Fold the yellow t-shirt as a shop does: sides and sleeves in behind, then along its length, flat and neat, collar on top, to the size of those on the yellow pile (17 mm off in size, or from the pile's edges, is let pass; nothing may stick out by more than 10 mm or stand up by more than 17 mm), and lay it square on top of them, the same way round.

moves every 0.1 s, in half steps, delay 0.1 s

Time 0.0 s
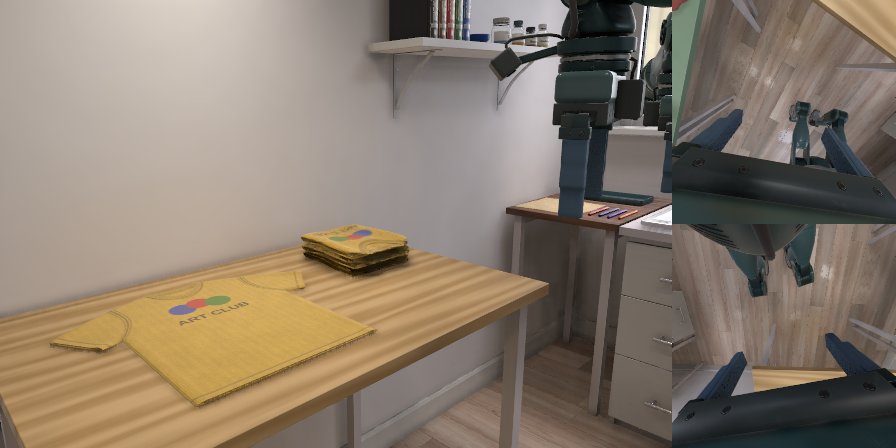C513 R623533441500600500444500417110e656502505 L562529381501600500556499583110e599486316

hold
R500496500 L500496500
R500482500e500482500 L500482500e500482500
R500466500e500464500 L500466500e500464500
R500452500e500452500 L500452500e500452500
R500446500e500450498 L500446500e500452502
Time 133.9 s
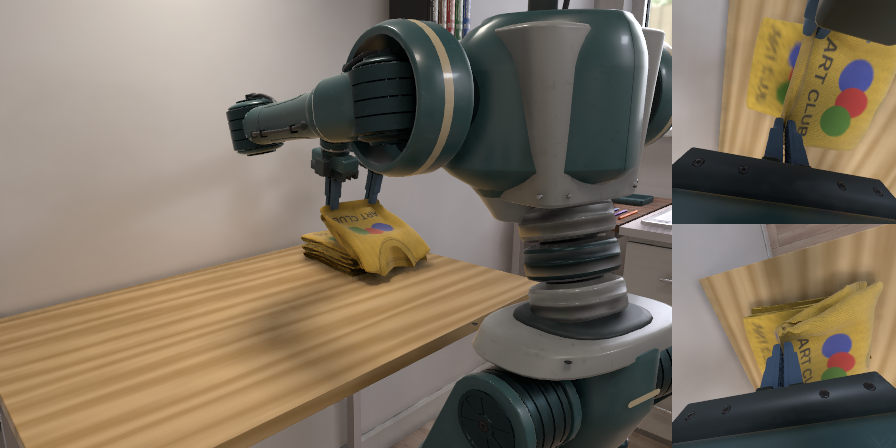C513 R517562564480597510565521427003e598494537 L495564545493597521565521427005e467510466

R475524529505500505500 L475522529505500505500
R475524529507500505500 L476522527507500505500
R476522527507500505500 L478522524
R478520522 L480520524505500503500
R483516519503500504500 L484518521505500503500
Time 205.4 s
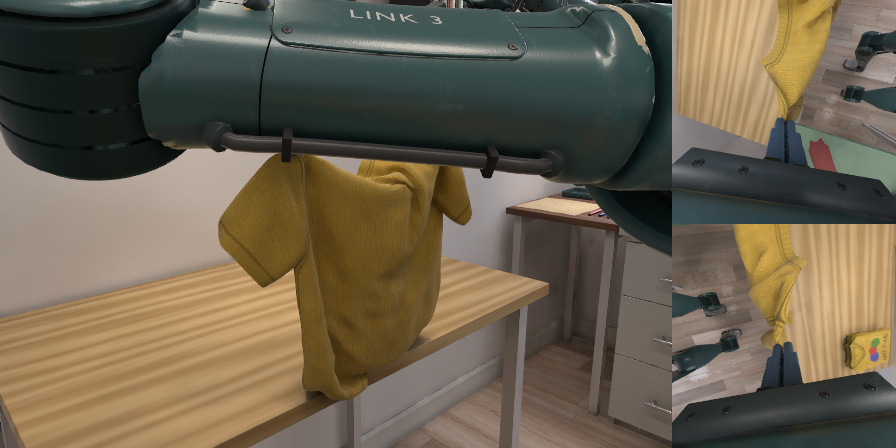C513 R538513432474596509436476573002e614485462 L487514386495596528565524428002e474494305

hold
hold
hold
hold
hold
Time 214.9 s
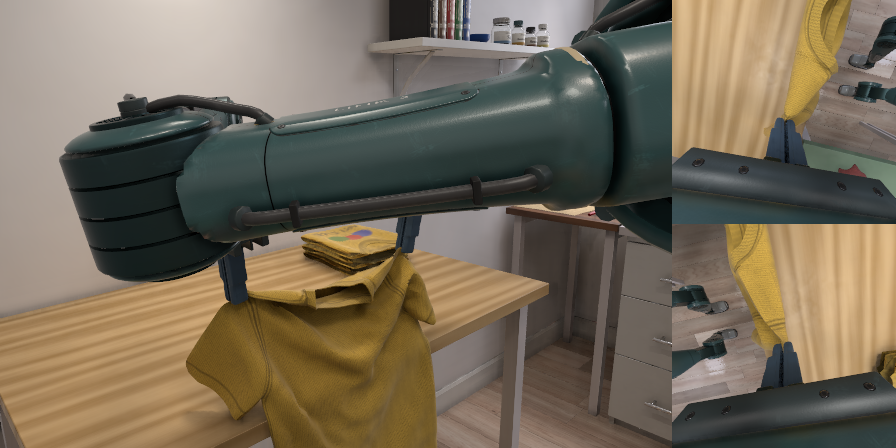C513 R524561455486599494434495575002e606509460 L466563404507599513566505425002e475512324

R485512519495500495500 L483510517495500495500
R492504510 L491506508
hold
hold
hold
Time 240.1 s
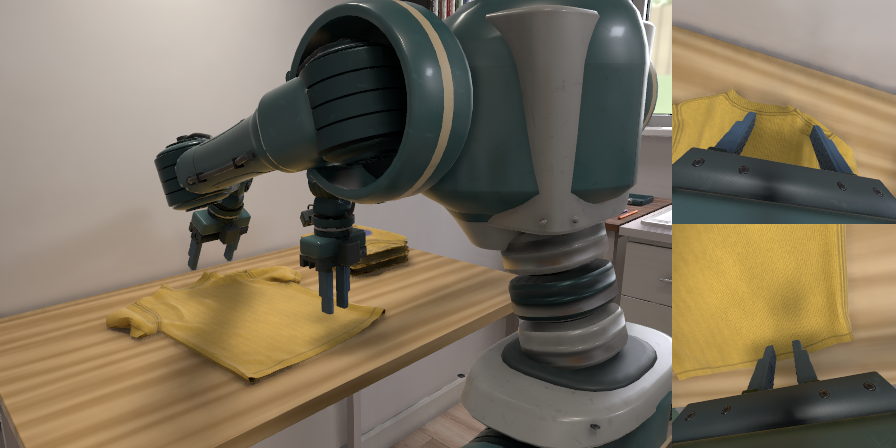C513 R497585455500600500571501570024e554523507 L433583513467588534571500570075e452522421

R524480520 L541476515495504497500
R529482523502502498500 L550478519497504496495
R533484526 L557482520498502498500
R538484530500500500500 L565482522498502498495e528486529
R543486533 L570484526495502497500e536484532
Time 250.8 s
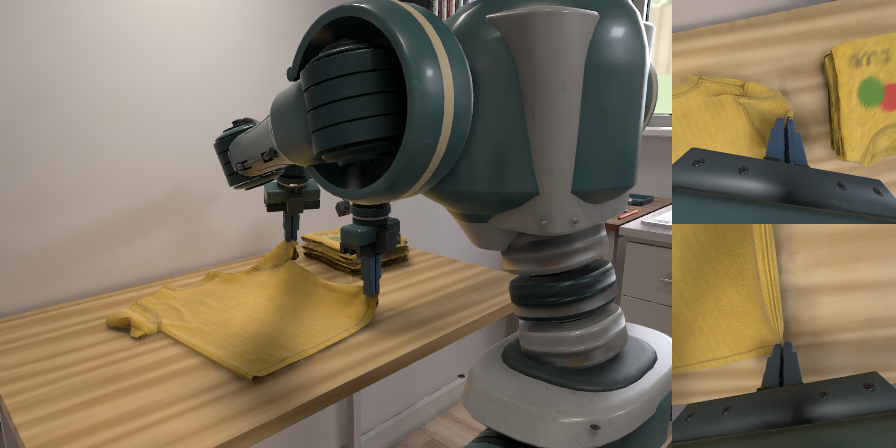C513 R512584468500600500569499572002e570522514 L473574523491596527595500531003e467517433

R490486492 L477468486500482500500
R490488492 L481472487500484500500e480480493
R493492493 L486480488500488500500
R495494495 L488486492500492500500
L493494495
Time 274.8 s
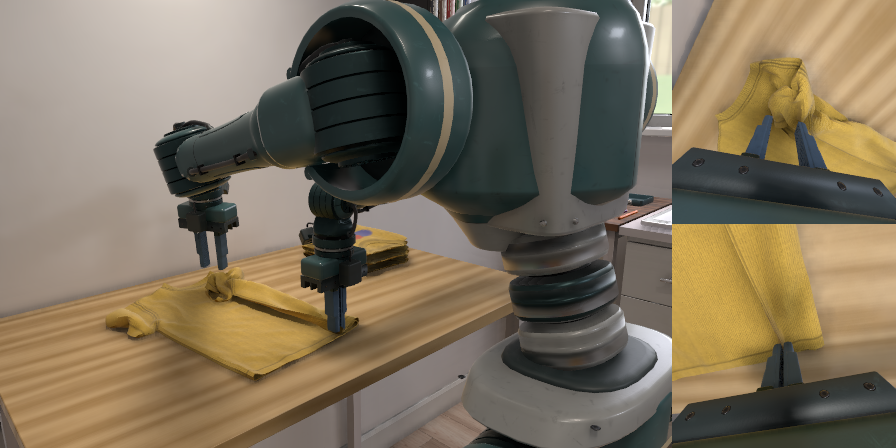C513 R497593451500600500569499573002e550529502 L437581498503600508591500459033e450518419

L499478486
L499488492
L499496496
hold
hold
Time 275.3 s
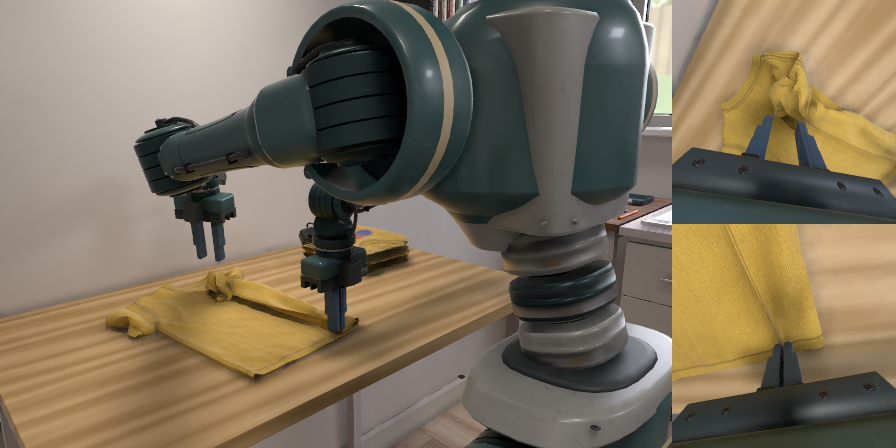C513 R497593451500600500569499573002e550529502 L437577495504600508591500459033e447517417

L498502500500496500496
L496506503498488500500
L496512503498480500496
L496514503496476501500
L492516501496472501500
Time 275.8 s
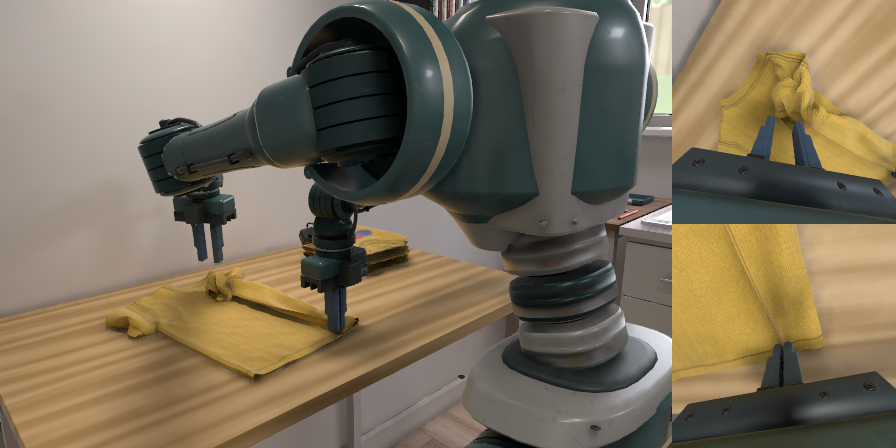C513 R497593451500600500569499573002e550529502 L436579496502600507595500470025e449518419

L492516501496470501500
L492516501496470501500
L492516501496470501500
L492516501496470501500
L494516501496470501500
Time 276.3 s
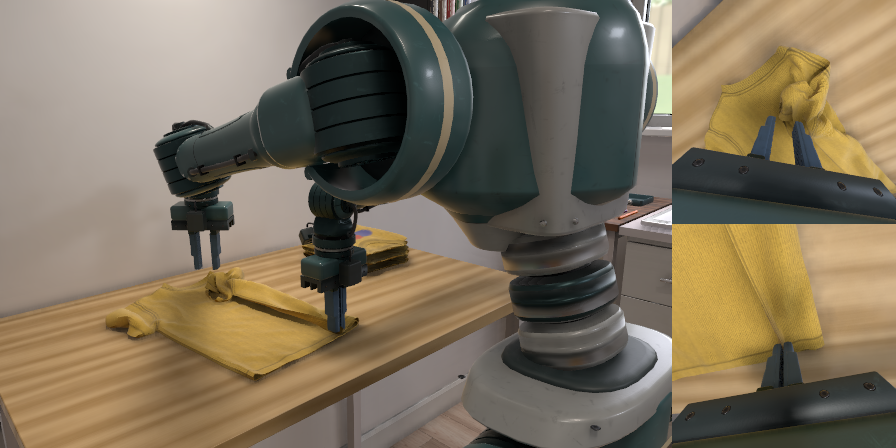C513 R497593451500600500569499573002e550529502 L434583496501600503600499497025e453519422

L494516501496470501500
L494516503496472501500
L494512503498478500500
L496506501498486500500
L498504500500492500500
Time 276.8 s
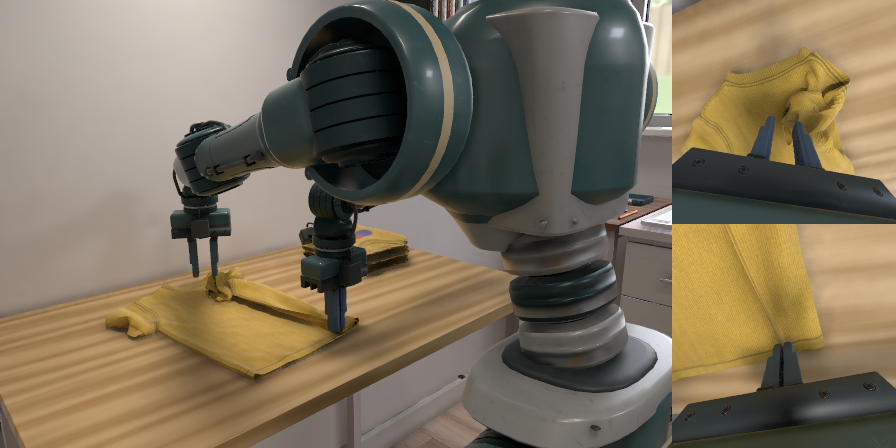C513 R497593451500600500569499573002e550529502 L433586496500600500598500519025e458519427

L498502500
hold
hold
L500502500
L500508500
L500514500
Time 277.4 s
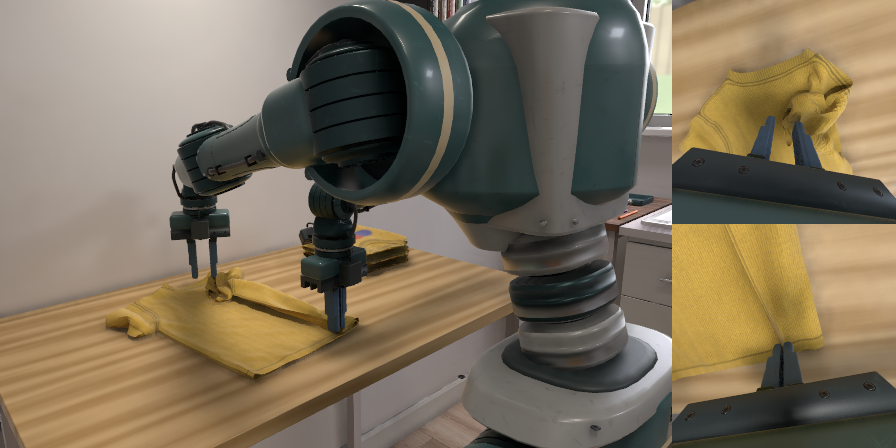C513 R497593451500600500569499573002e550529502 L432587496500600500598500520025e458519427

L500516500
L500516500
L498516498
L498516498
L500516498
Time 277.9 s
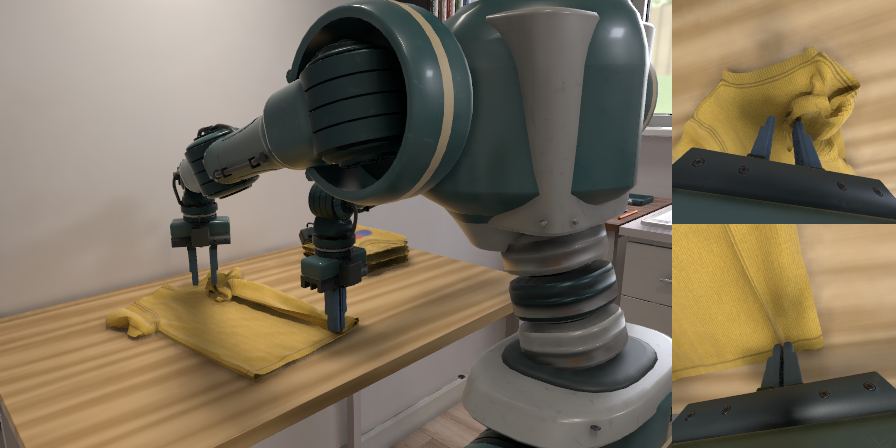C513 R497593451500600500569499573002e550529502 L432591496500600500598500520025e461521428

L500514500
L500512500
hold
L500502500498500500500
hold
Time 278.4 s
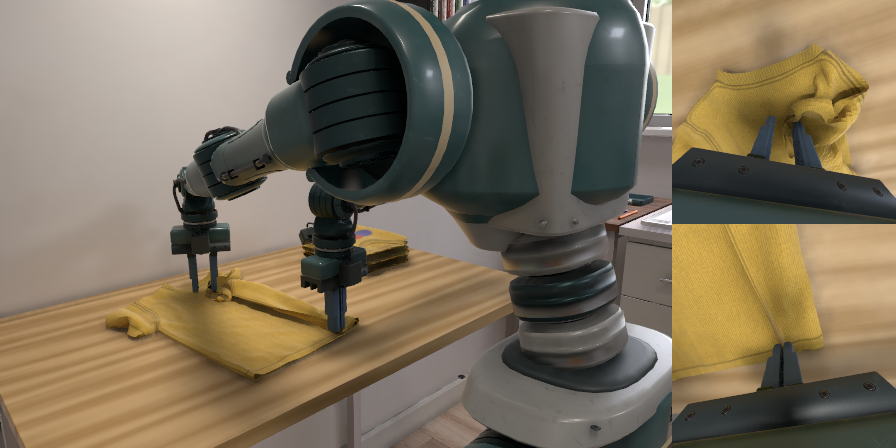C513 R497593451500600500569499573002e550529502 L432594496500600500598500520025e464521430

hold
hold
hold
hold
L500500500500500500496
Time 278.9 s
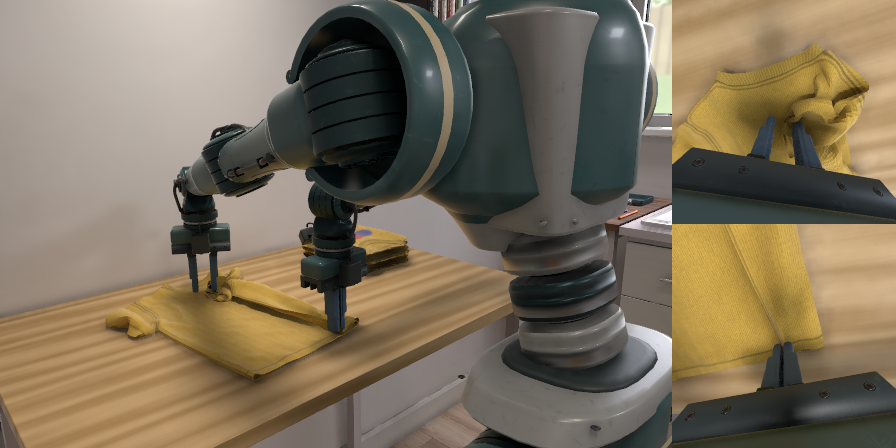C513 R497593451500600500569499573002e550529502 L432594496500600500598500520025e465520431

hold
L500500500500500500496
L500500500500500500496
L500500500500500500496
L500500500500500500496
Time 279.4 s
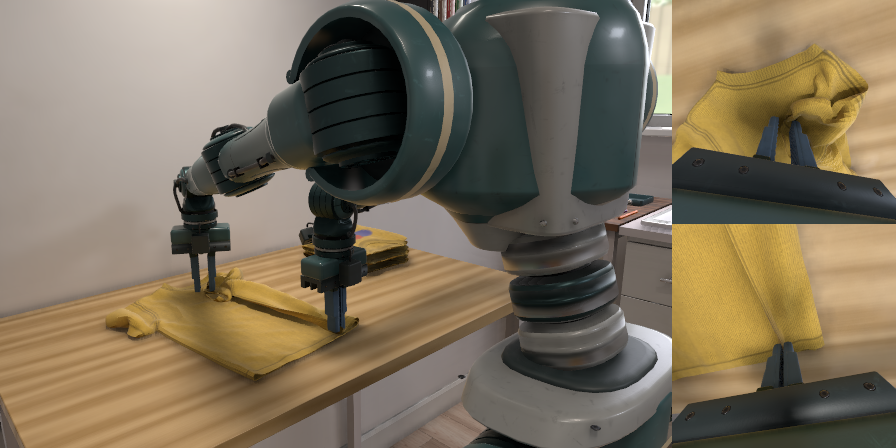C513 R497593451500600500569499573002e550529502 L432594496500600500598500520015e465520431

L500500500500500500496
L500500500500500500497
L500500500500500500497
hold
L500500500500500500497
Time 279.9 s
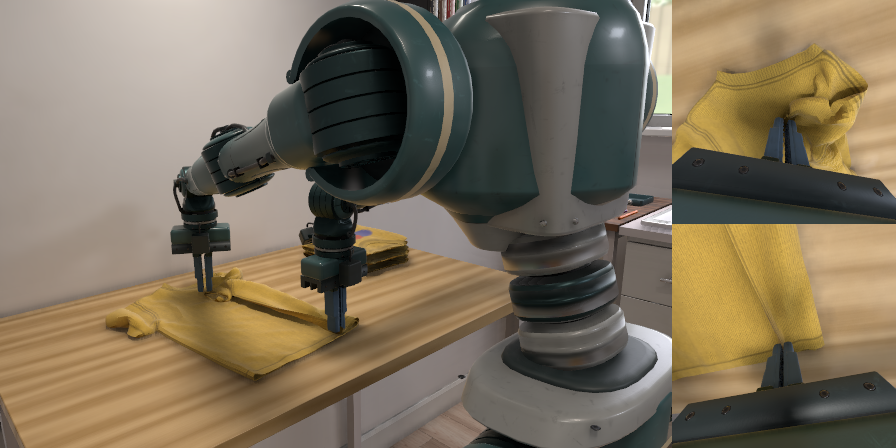C513 R497593451500600500569499573002e550529502 L432594496500600500598500520005e465520431

hold
hold
hold
hold
L500500500500500500506
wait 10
L500496500500502500500
L500490500500504500500
L500484498500508500500
L500480498500508500500
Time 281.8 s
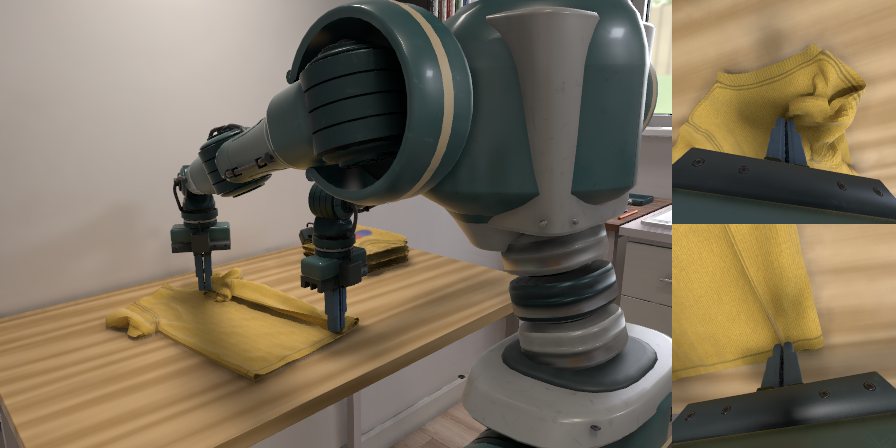C513 R497593451500600500569499573002e550529502 L432592496500600500598500518002e462520429

L502478498500510500500
L502478498500510500500e477488484
L500478498500510500500
L500478498500508500500
L502482498500506498500
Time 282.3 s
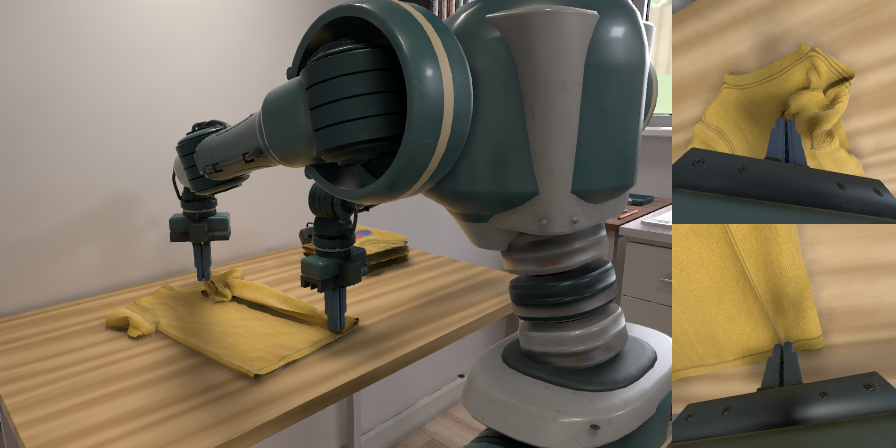C513 R497593451500600500569499573002e550529502 L432587496499600500600501509002e456518426

L502486498502506500500
L500492500
L498498500500502500500
hold
hold
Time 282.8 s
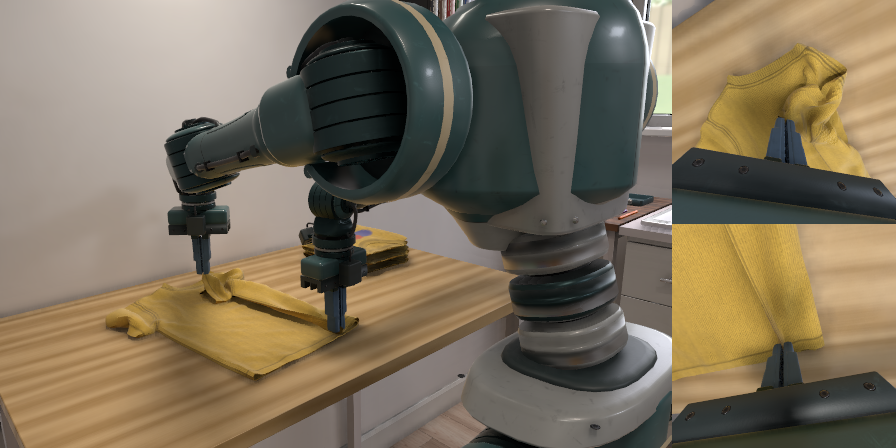C513 R497593451500600500569499573002e550529502 L432584495500600500600500506002e455518425

L500500500
hold
R500498500 L500498500
R502496502 L502494502
R503494504 L502486502500502500500
R503492504 L505482503500504500500
R503490506 L505480503500504500500
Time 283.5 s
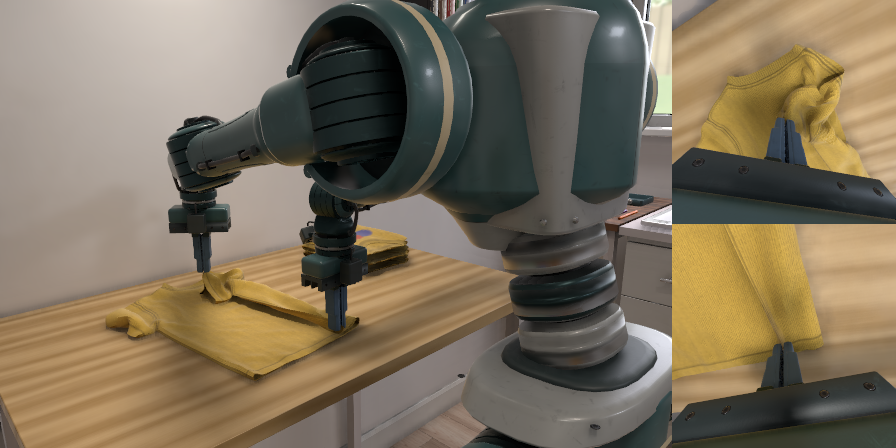C513 R497592451500600500569499573002e551529503 L433582496500600500600500505002e455517425

R503488506 L507476505500504500500
R505486507 L507472507500506500500
R507484507 L510470510500508500500
R508484509 L512468512500508500500
R508484511 L515466514500508500500
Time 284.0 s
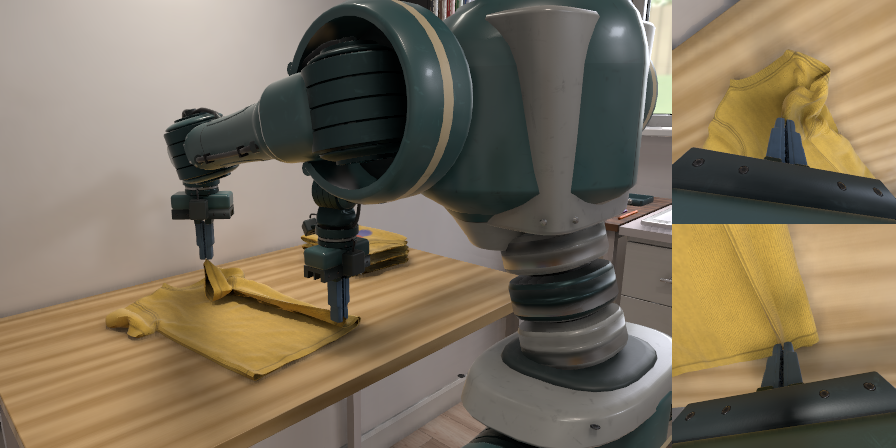C513 R499588453500600500569500573002e552527505 L435576498500600500600500500002e455513426

R508486511 L517466513498508500500
R510486510 L517468515498508500500
R510488512 L522470518500508500500
R510488512 L526470522500510500500
R512488510 L529470527500510500500
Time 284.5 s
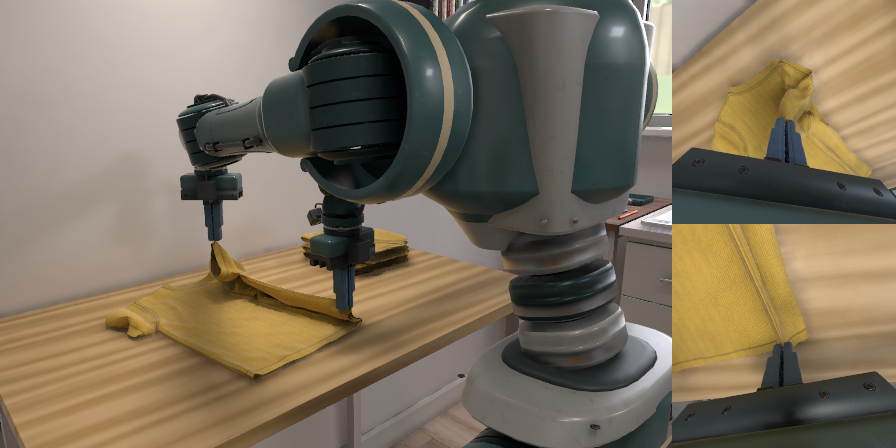C513 R501585456500600500569500573002e555524507 L439567502500600500600500492002e460509430

R512490512 L532472529500508500500
R512492510 L530474529500508500500
R510492508 L526480522500508500500
R505494507 L521486512500508500500
L509494504500508500500
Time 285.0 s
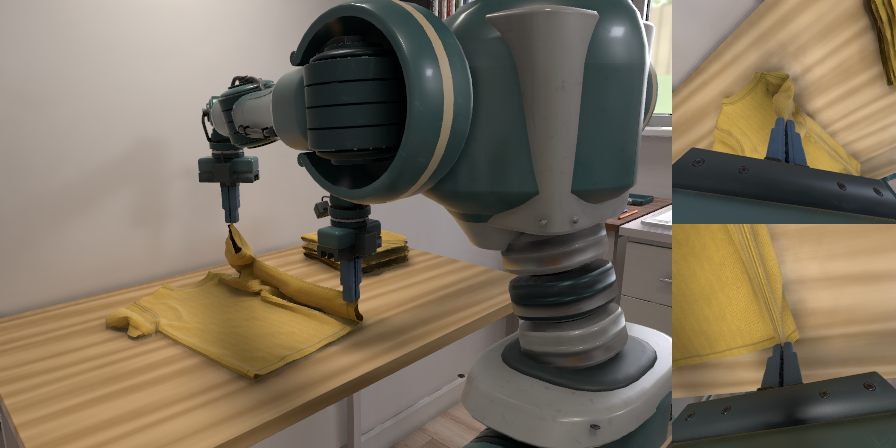C513 R504582458500600500569500573002e559523509 L447561508500600500599500485002e472503438

R498500498 L496500499500506500500
R495502495 L481504487500504500500
R492504491 L469510473500504500500
R488506488 L460514461500504500500
R485508486 L459516457500504500500
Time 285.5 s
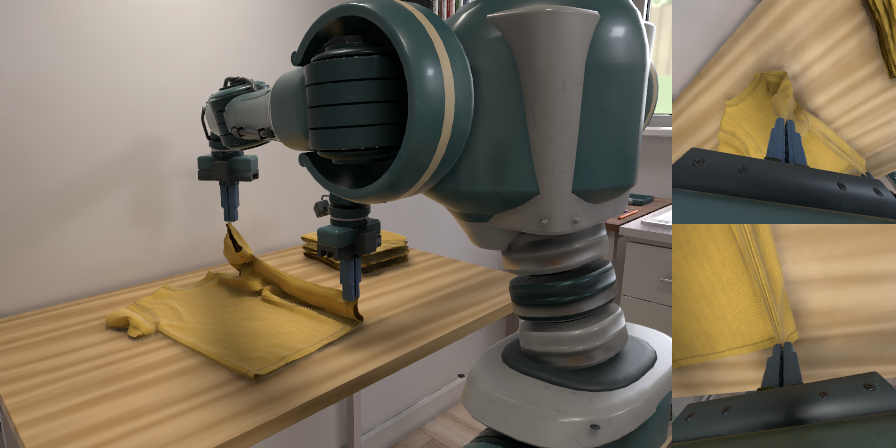C513 R503583457500600500569499573002e557524508 L443562505500600500598500480002e461507431

R487508486 L459518457500504498500e440512452
R488508488 L462522460500504498500e454512458
R488508490 L465522466
R490510490 L472526469
R492512489 L472532471
